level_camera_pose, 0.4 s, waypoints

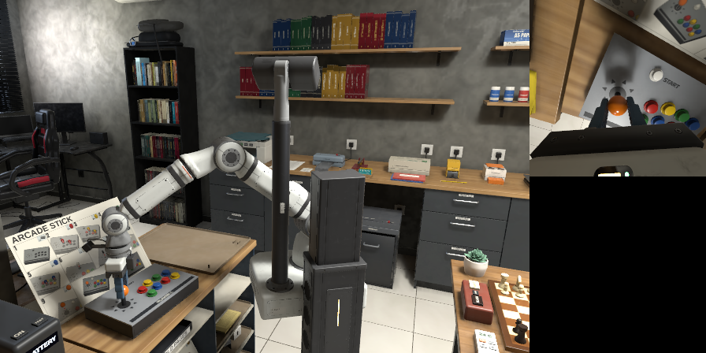R -426 635 1020, -1 100 0, -7 0 100, 32. Base. Camera 1533, 0 27 96, 100 0 0
R393659505499600500493500600032 B500500500

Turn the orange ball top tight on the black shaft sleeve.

R393659505500600500577500563000
